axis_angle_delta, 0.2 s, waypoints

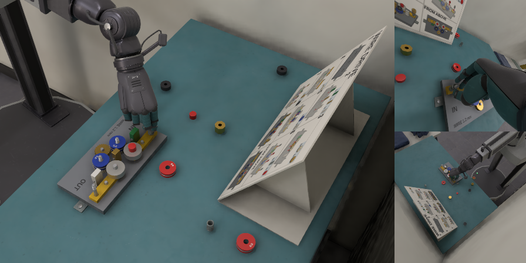R 667 38 65, 0 0 -100, 86 -51 0, 12, tips 14 33 122, 24 64 123, 6 56 121, -8 29 69, -18 30 61. Base. Camera 1211 -422 890, -41 48 -77, 75 66 1

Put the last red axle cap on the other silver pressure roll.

position: 0.4 1.7 2.5; rotation: -0.02 -0.02 1.00 3.4; gripper: 2.6; thumb: 0.1 -0.7 0.0; index: 0.0 0.7 0.0; middle: 0.0 1.2 0.1; ring: -0.1 0.2 0.5; little: 0.0 0.1 0.6
base: 0.0 0.0 0.0
